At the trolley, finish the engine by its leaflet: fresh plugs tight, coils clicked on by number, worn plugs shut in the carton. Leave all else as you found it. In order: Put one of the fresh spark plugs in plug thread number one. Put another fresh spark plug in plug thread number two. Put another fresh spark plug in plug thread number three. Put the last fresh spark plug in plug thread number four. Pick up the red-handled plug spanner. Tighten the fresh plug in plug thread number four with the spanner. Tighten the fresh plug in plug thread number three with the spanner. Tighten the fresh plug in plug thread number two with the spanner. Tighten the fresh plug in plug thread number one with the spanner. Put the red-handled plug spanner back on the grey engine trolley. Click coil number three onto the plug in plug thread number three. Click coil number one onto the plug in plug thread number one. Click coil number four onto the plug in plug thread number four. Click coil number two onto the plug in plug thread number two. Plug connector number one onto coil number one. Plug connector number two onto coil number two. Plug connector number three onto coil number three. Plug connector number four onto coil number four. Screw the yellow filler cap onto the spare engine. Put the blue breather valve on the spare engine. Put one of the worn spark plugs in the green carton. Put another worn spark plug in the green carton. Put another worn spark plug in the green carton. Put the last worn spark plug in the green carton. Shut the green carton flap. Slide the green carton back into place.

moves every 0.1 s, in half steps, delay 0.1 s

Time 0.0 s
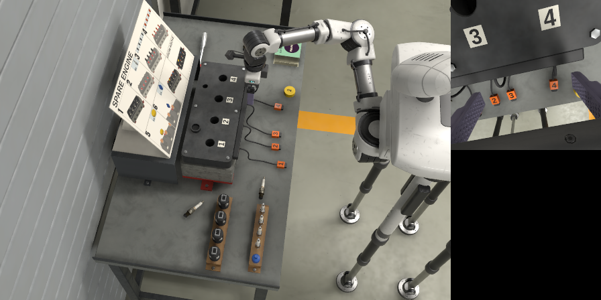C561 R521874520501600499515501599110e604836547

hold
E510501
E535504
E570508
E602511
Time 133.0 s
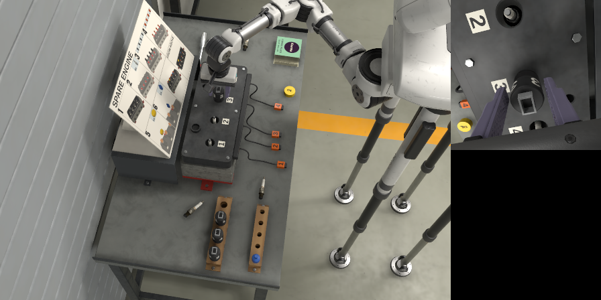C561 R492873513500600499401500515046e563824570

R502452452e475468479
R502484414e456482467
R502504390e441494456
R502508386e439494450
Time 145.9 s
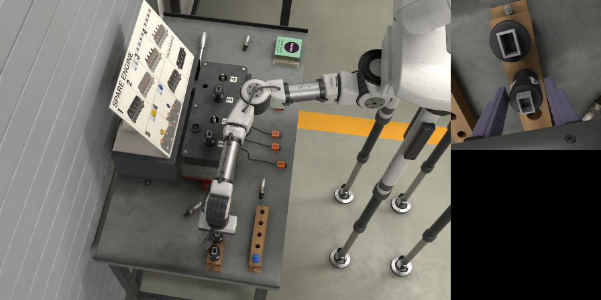C561 R492907401500600500401500515046e520836486

hold
R500500500500500500490
R500500500500500500490
R500500500500500500490
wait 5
R500466500
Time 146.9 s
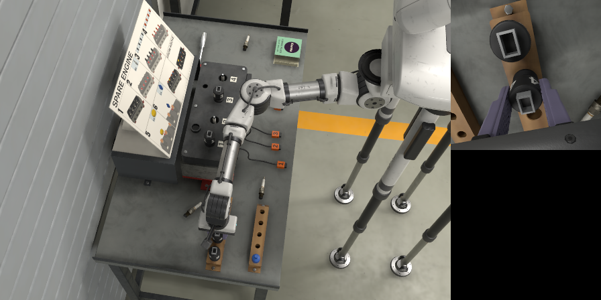C561 R492907401500600500401500515035e520836486

R500430500
R500398500e500448500
R503388501e503442501
R503382507e504440505
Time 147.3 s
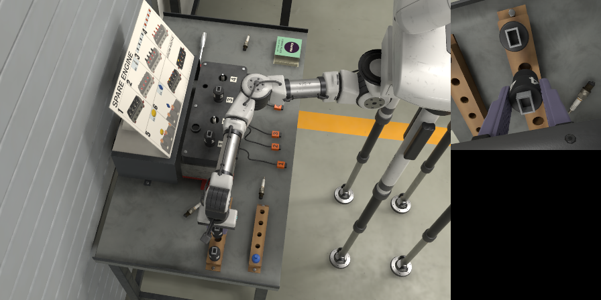C561 R492889401500600500401500516035e520827487

R503388520e506442515
R509404548e506450545
R513424576e506462573
R517450598e510472595
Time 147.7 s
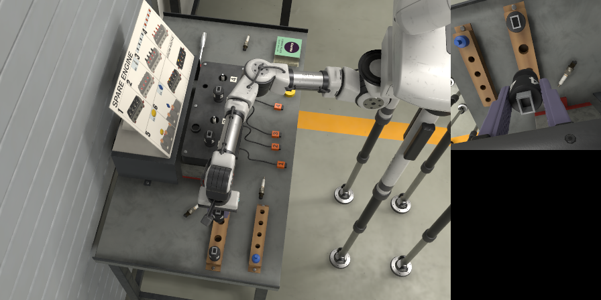C561 R494871407500600500401500515035e521818491

R517474609e515486610
R519490615e520496612
R520492616e529494611
R520494616e536494608
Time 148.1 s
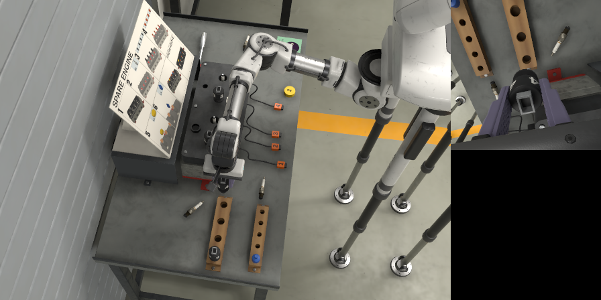C561 R497865429500600500401500515035e524815513

R520494616e542500606
R522494616e547506602
R522494616e554506599
R520494616e562506597
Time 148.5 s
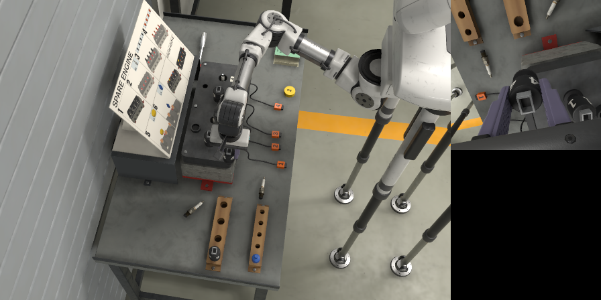C561 R501863453499600500401500515035e532814535

R520494616e568504592
R520492616
R520492616
R520494616e582512576
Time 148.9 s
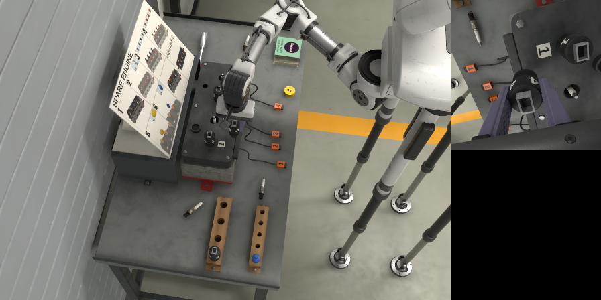C561 R505862477499600499401500515035e546816554

R520494616e585508569
R520492616e589506563
R522492616e597486554
R522492616e598480545
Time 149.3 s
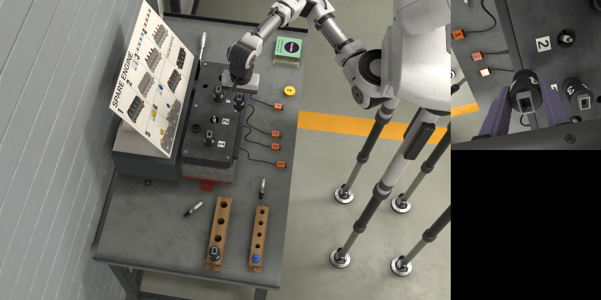C561 R510861501500600499401500515035e563818569

R519492615e591494539
R510492614e578510531
R494494609e557512521
R455496585e508506504
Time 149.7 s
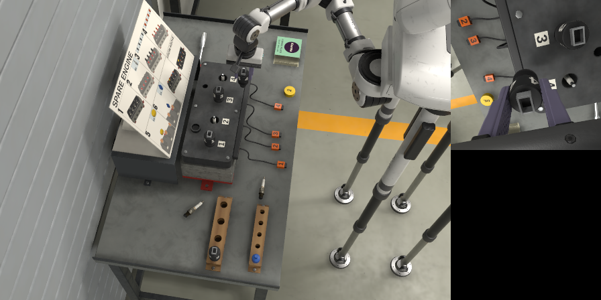C561 R512859524500600499401500515035e582817577

R421498557503500501500
R415508530
R432516512
R461514504
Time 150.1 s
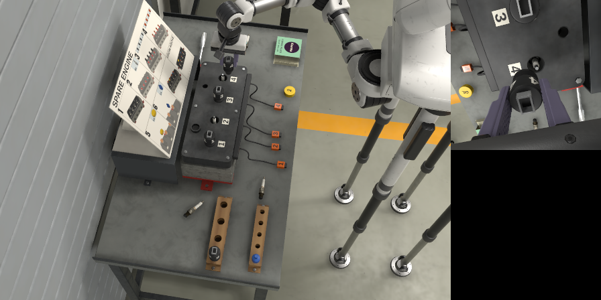C561 R499860535500600499401500515035e579819577

R485504499
hold
hold
R499518498
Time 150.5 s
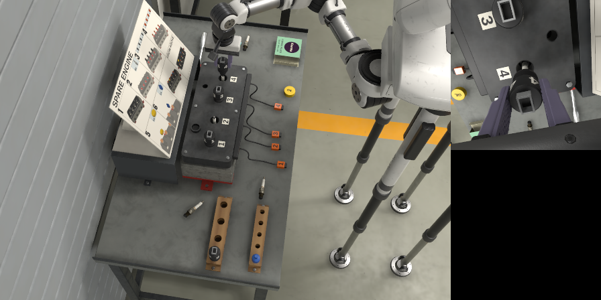C561 R495861536499600500401499515035e575820575

R499538498e501512502
R501550497
R501548497
R499540498
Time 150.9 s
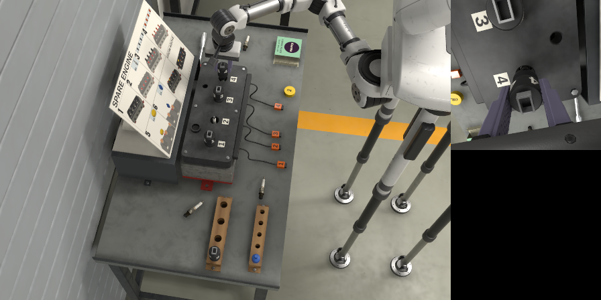C561 R495869535499600500401499515035e576822576

R499530498
R499524498
R499528498
R499530498
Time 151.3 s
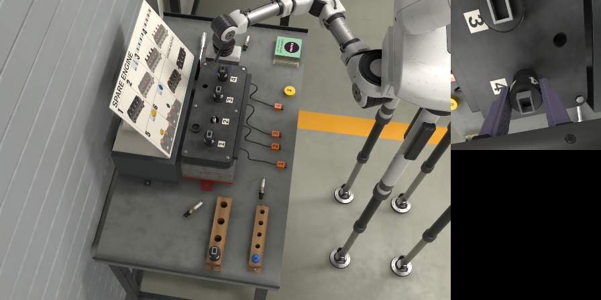C561 R495873535499600500401499515035e576826576

hold
hold
R501510497
R501498497e502488499
R501494497e502488499
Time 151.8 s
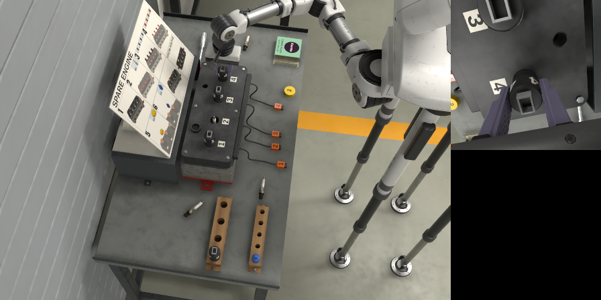C561 R495873535499600500401499516035e576826576

hold
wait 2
R500496496500500500511
R500498496
hold
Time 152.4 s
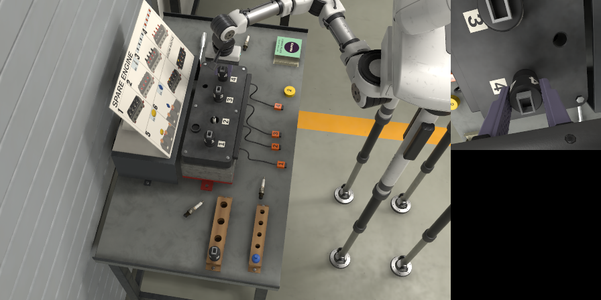C561 R495873535499600500401499516035e576825576

hold
hold
hold
hold
R506470500
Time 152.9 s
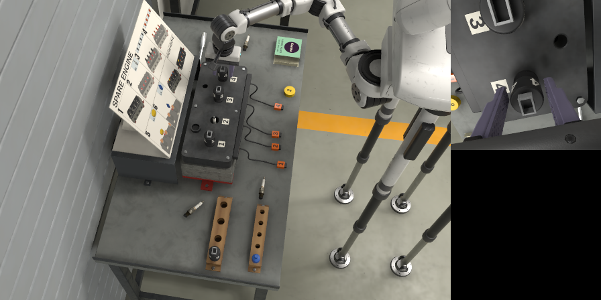C561 R495873535499600500401499516046e576825576

R521440499
R552434491
R582446480e555474516
R584464456e545474511
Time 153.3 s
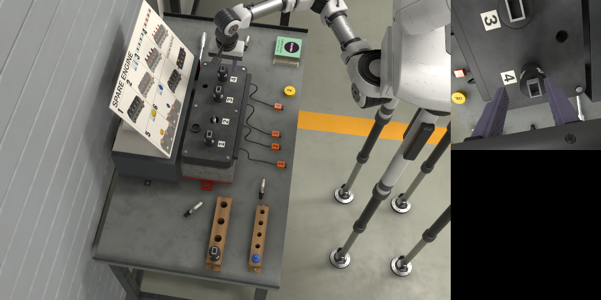C561 R500864534499600500401499515046e579821577

R563486429e513478500
R526506405e467488487
R498516392e436492477
R484522389e417492465
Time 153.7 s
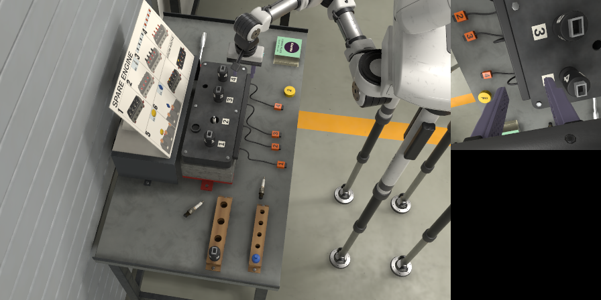C561 R513860521498600500401498516046e582817577

R482522389e414494459
R480522390e412496452
R480522388497500499500e415496448
R480522388e416494441
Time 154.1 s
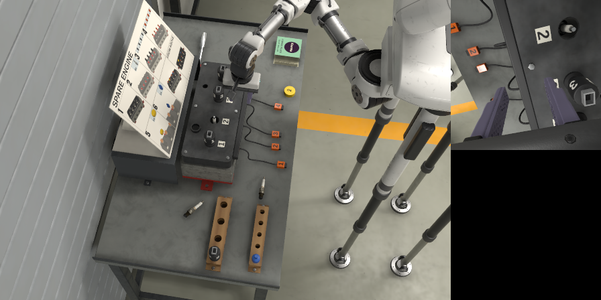C561 R509864499499600501401499516046e565815569

R482520389
R483520391
R480520390e425502423
R480522390e429500418
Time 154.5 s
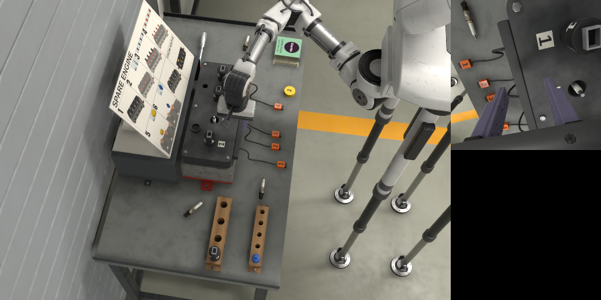C561 R506869476500600500401500516046e547815556

R480520390e434502414
R481522392e439508410
R481522392e444512408
R480520390e451510403
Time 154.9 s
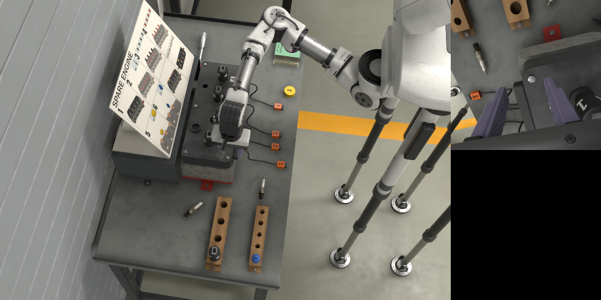C561 R502873453500600500401500516046e533816538

R480520390e457512403
R480520390e464510396
R481522392e470512396
R481522392e476518396
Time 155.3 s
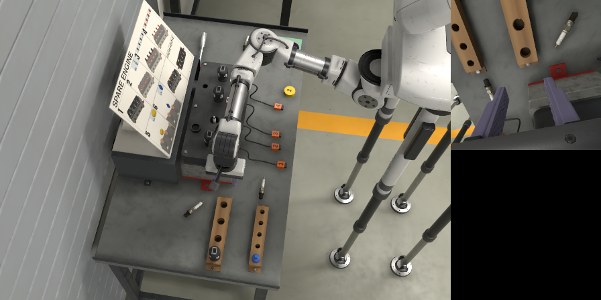C561 R498878430501600500401501516046e524818517

R481522392e483516391
R480520390e490516388
R480520390e497520388
R481522392e504520383
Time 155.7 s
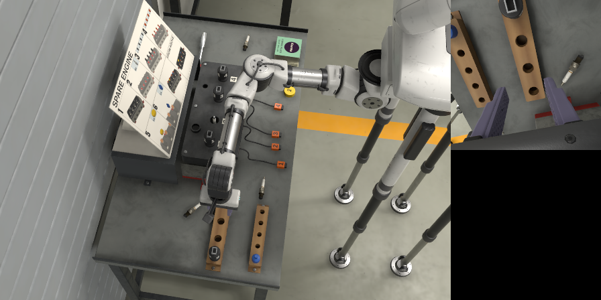C561 R494882408501600501401500516046e520821494

R481526396498500501500e512522389
R487540424e512528417
R492550456
R494536483
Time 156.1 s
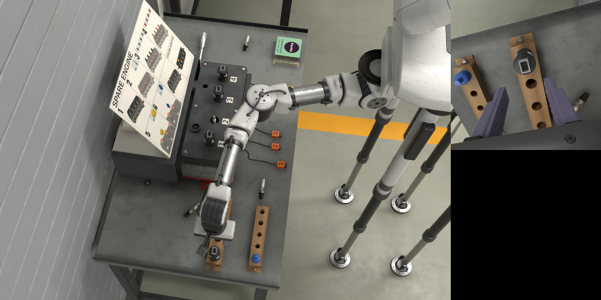C561 R491888388501600501401501516046e522826472

hold
hold
R501500502
R500504500
